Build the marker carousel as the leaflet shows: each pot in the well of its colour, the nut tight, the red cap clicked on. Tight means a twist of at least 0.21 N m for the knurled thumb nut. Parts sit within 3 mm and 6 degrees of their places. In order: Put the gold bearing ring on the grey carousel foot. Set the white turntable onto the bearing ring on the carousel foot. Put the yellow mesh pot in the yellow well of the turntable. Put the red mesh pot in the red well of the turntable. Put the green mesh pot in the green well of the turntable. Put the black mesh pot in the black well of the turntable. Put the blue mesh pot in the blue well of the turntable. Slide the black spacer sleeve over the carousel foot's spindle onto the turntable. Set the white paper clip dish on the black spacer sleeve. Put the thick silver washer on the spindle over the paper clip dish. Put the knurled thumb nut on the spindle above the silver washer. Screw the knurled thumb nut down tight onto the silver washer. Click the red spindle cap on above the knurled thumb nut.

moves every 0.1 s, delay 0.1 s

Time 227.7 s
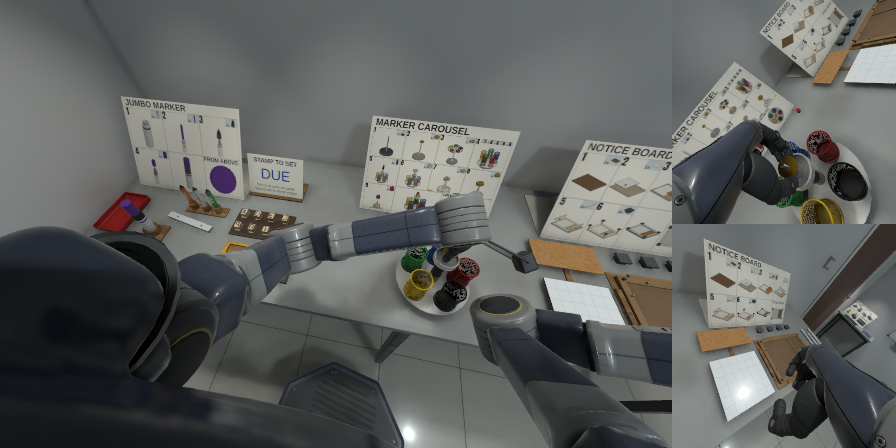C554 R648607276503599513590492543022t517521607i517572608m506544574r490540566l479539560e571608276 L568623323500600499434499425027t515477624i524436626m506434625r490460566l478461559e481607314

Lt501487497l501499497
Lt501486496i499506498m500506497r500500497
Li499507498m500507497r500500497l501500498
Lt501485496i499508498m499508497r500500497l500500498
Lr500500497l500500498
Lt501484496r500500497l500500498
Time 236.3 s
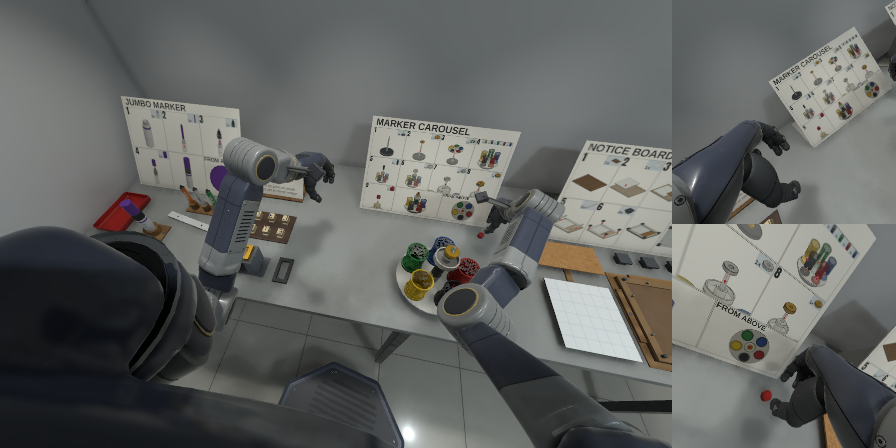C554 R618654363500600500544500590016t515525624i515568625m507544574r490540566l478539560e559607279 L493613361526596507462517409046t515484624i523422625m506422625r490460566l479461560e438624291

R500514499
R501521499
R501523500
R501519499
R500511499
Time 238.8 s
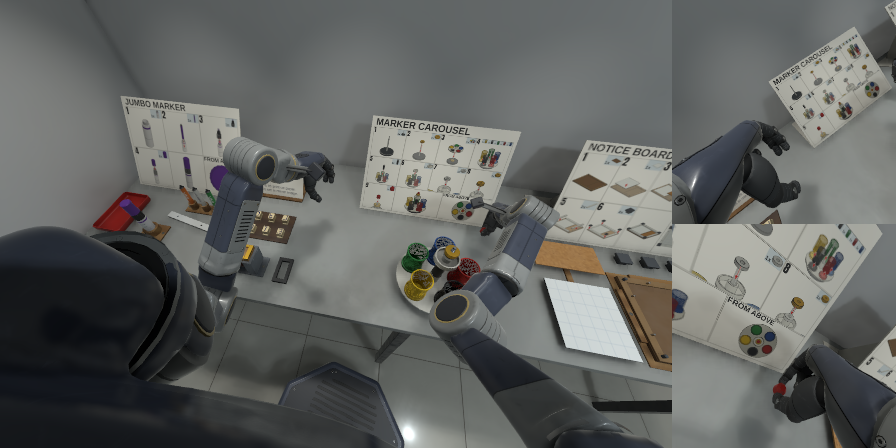C554 R614654359500600500544500590004t515533624i516561625m507544568r490540560l479540554e556609277 L493613361526596507462517409046t515484624i523422625m506422625r490460566l479461560e438624291

R468466472
R467467472t502515495m500500497r500501498l500501498
R467468471499500500500
R468468471m500501498r500501499e480505487
R467467471l500501499
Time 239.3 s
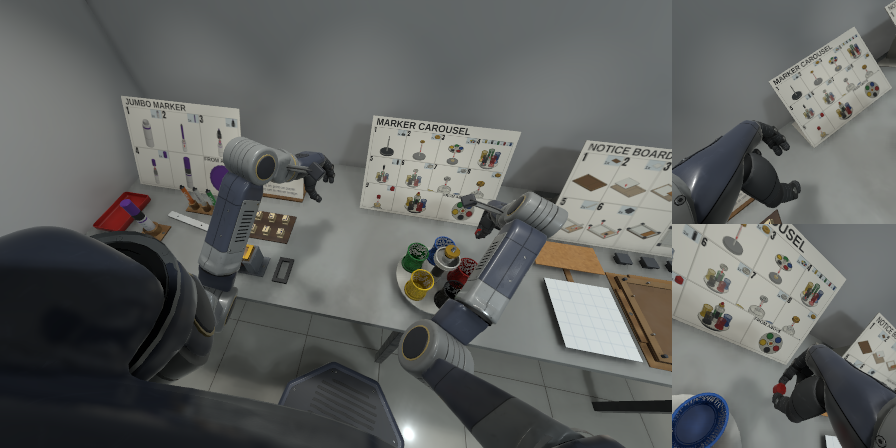C554 R598638346501600501544499590004t515533624i516561625m507544564r490541557l478541552e543617267 L493613361526596507462517409046t515484624i523422625m506422625r490460566l479461560e438624291

R467467471
R467468471r499501499
R468468471
R468469472
R472474475
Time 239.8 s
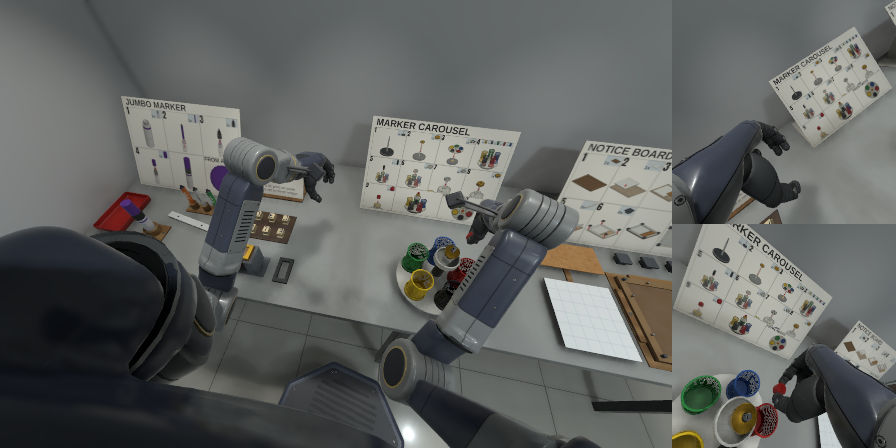C554 R579618329501600501544499590004t516533624i516561625m507545563r490542556l478542551e535619260 L493613361526596507462517409046t515484624i523422625m506422625r490460566l479461560e438624291

R478482480
R487493487
R494501494
R499503497
R500502499
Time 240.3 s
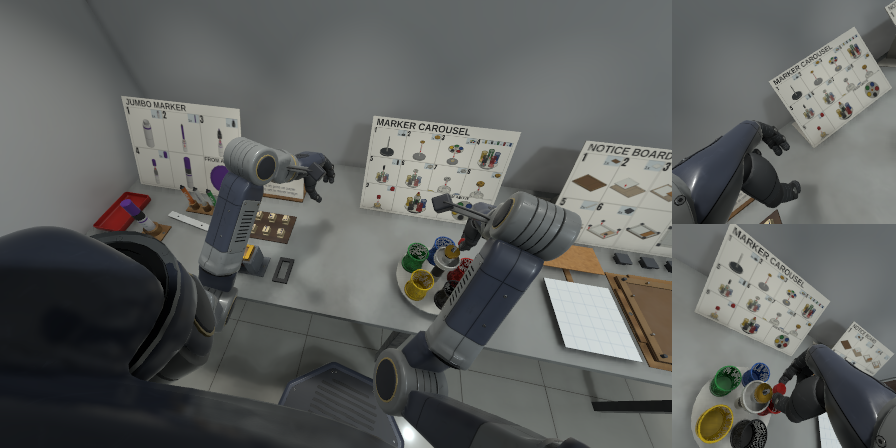C554 R571613322501600500544500590004t516533624i516561625m507545563r490542556l478542551e531619258 L493613362526596507462517409046t515484624i523423625m506422625r490460566l479461560e438624291

hold
hold
hold
R497502500
R494505501e496502494
R496506500e497502494
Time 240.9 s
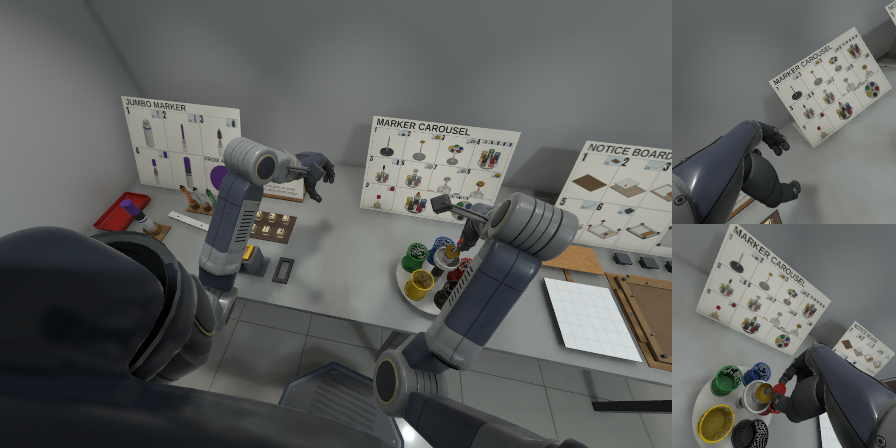C554 R570613322500600500544500590004t516533624i516561625m507545563r490542556l478542551e531620257 L493613362526596507462517409046t515484624i523422625m506422625r490460566l479461560e438624291

R498505499
hold
R501501499
hold
hold
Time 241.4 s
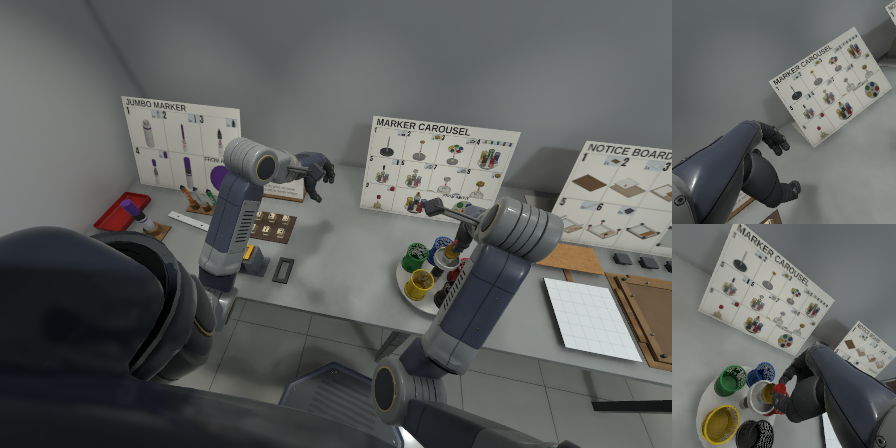C554 R568616323500600500544500590004t516533624i516561625m507545563r490542556l478542551e531621255 L493613362526596507462517409046t515484624i523422625m506422625r490460566l479461560e438624291

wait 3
R500501498
R500502498
R500503498
R500504498
R501505498
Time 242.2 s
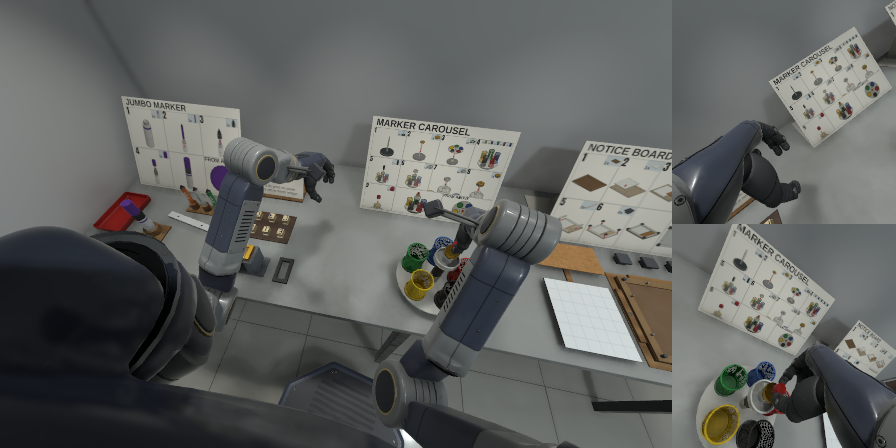C554 R568617322500600500544500590004t516533624i516561625m507545563r490542556l478542551e531621254 L493613362526596507462517409046t515484624i523422625m506422625r490460566l479461560e438624291

R501505499
R500505499
R500505499
R500506499
R500506499
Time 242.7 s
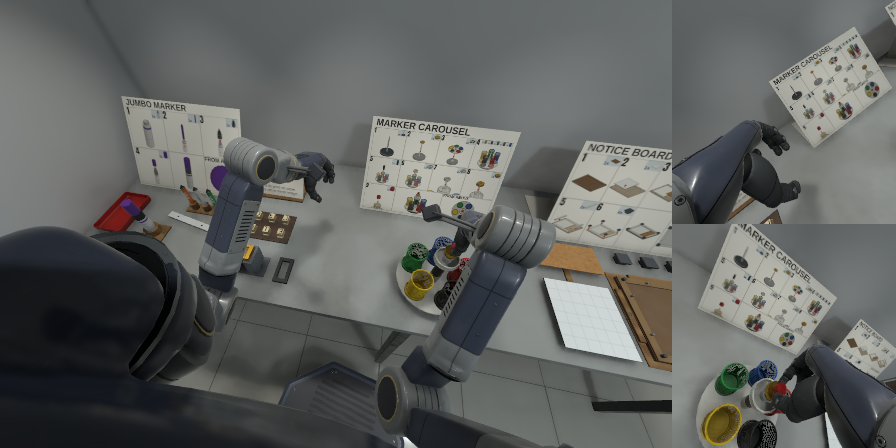C554 R569619323500600500544500590004t516534624i516561625m507545563r490542556l478542551e532623252 L493613362526596507462517409046t515484624i523422625m506422625r490460566l479461560e438624291

R501506499
hold
hold
R501501498
R501498498
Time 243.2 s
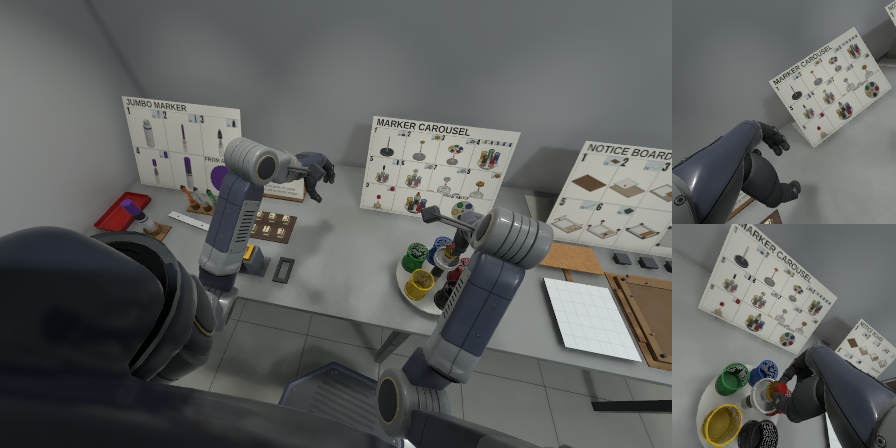C554 R569620323500600500544499590004t515534623i516561625m507545563r490542556l478542551e532623251 L494613362526596507462517409046t515484624i523422625m506422625r490460566l479461560e439624291

R501497499
R501495499
hold
hold
R500496498t501511497i502488496r500501500
R500495498t500504499i500496499r500501500
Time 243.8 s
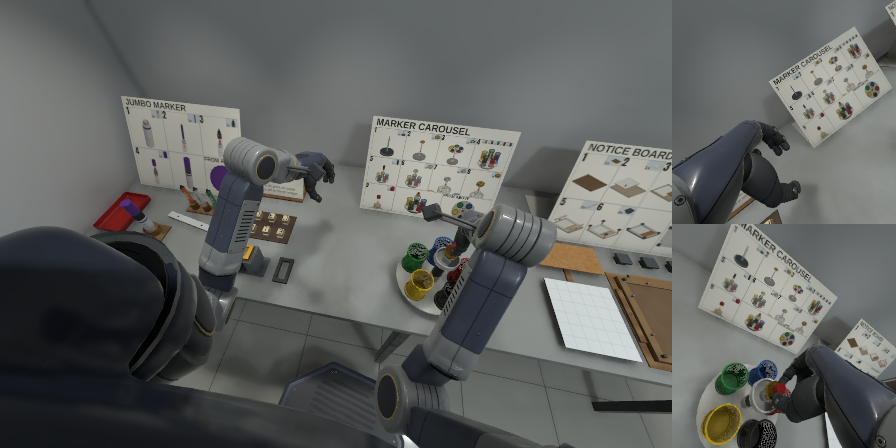C554 R569619322500600499544500590005t516533624i515561625m507545563r490542556l478542551e532622252 L493613361526596507462517409046t515484624i523422625m506422625r490460566l479461560e438624291

R500495499t500499500i500501500r500499500
R500495499t500498500i500502500r500499500
R500496498t500497500i500503500
R501496498t500501500i500499500
R504491497501500500500t500496500i500504500m500500502r500500502l500499501
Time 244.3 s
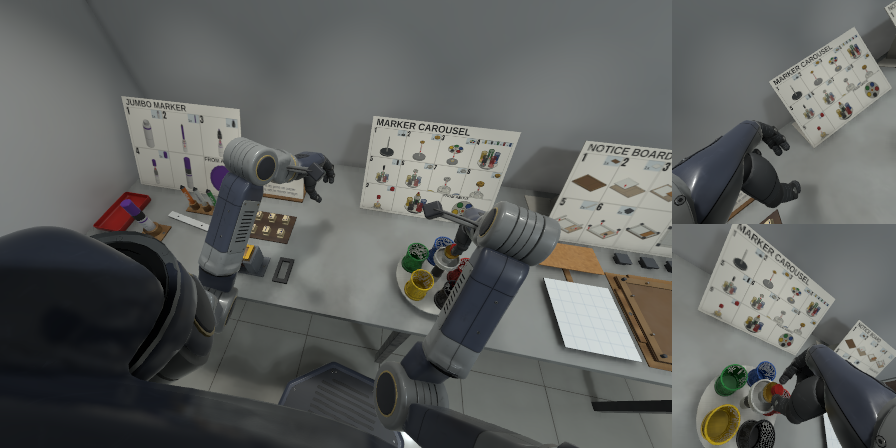C554 R569617322500600500544500590009t516530624i515564625m507545563r490542556l478542551e531622253 L493613362526596507462517409046t515484624i523422625m506422625r490460566l479461560e438624291

R509485494t500487500i500513500m500498504r500500504l500498504
R523480486503499501500t500478500i500521500m500497505r500499503l501497504
R536479479505498503500t500478500i500521500m499499507r500499506l501499505
R543482476506498503500m499500506e514490524
R544486475506498503500m499501505r500499504l500500503e517489525
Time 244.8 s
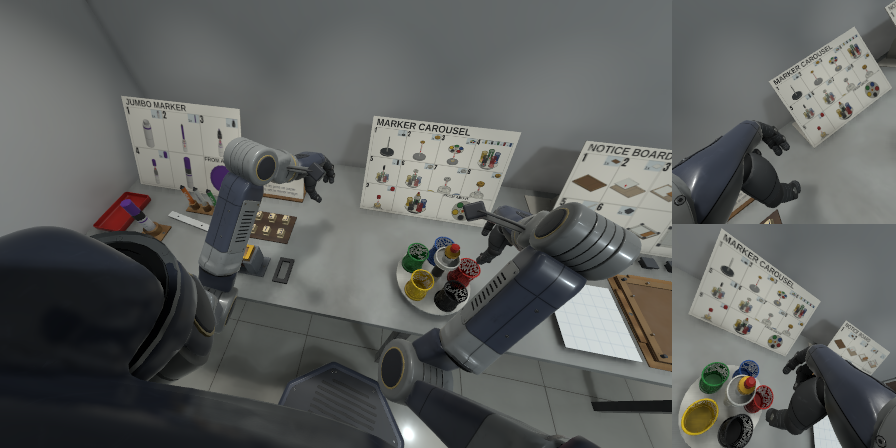C554 R578609317499600505543496590037t516511624i515583626m507542569r490541561l478539555e534619260 L493613362526596507462517409046t515484624i523422625m506422625r490460566l479461560e438624291

R544488475505498503500r500500502
R544489476505499502500r500500502l500500502
R538490479505499502500
R529492483504499502500l501500501e524487518
R520495488503499501500e510482518
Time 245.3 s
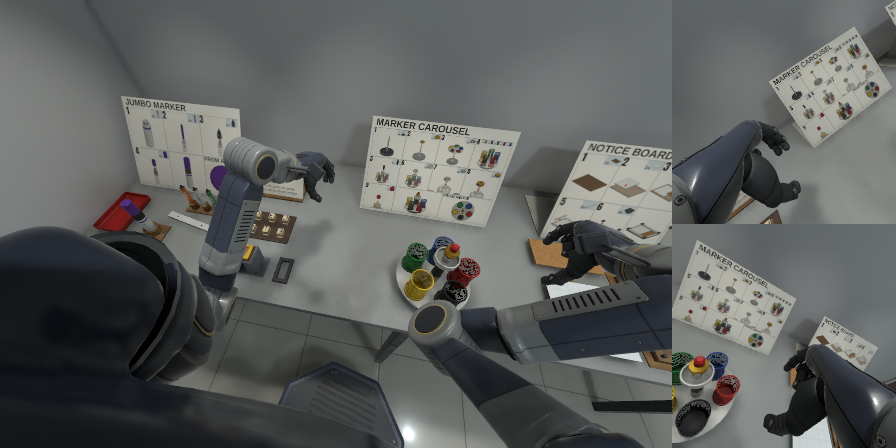C554 R602602305493599516540488591047t516504624i515589625m506543574r490540566l478539559e547612274 L493613362526596507462517409046t515484624i523422625m506422625r490460566l479461560e438624291

R511497493e498479518
Re495486511
R500499498500500500500
hold
hold
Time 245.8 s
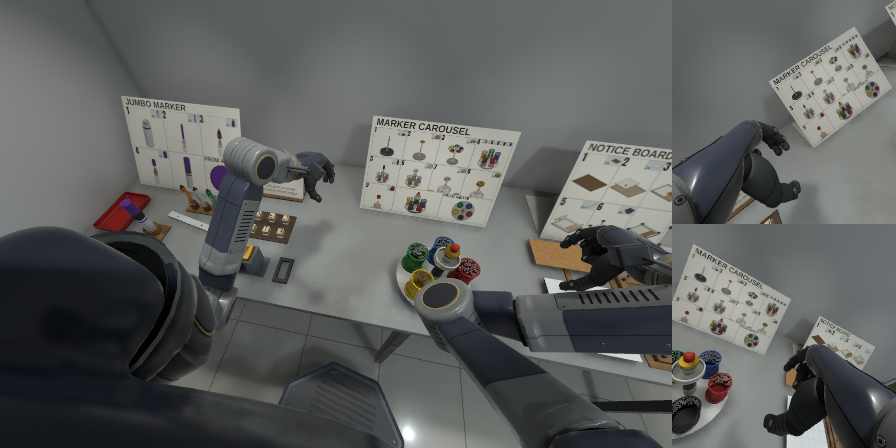C554 R606601303492598518539487591047t516504624i515589625m506543574r490540566l479539560e549605280 L493613361526596507462517409046t515484624i523422625m506422625r490460566l479461560e438624291

hold
hold
hold
hold
R500500499
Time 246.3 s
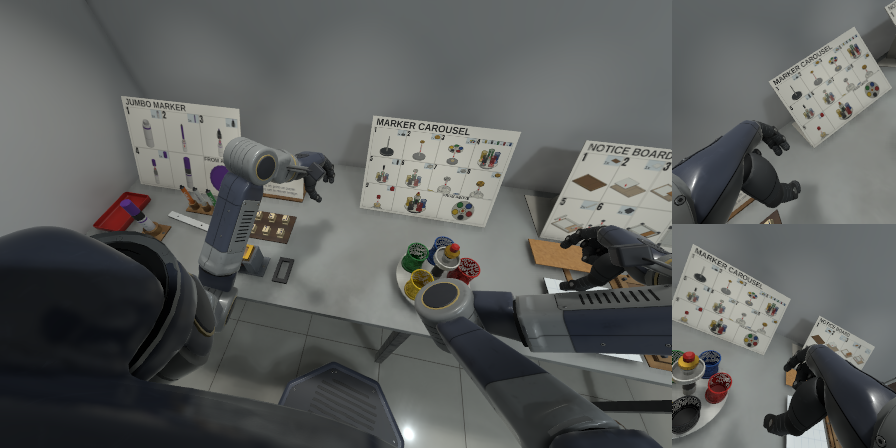C554 R606601303492598518539487591047t516504624i515589625m506543574r490540566l479539560e549605280 L493613361526596507462517409046t515484624i523422625m506422625r490460566l479461560e438624291

hold
hold
hold
hold
hold
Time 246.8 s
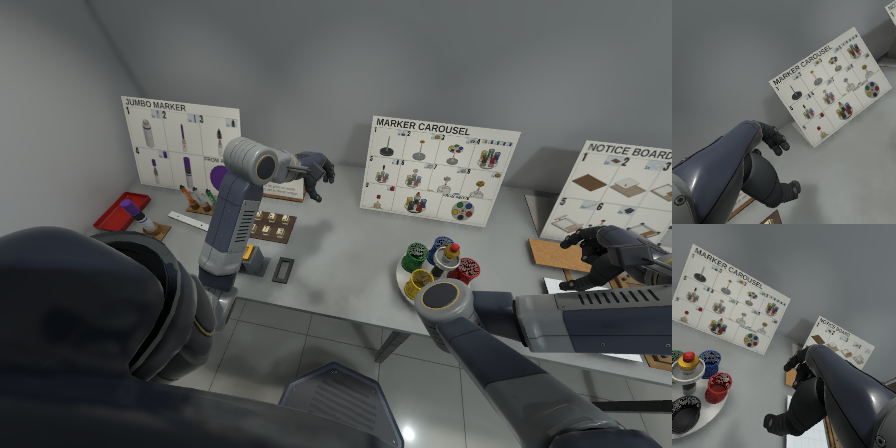C554 R606601303492598518540487591047t516504624i515589625m506543574r490540566l479539560e549605280 L493613362526596507462517409046t515484624i523423625m506422625r490460566l479461560e438624291

done
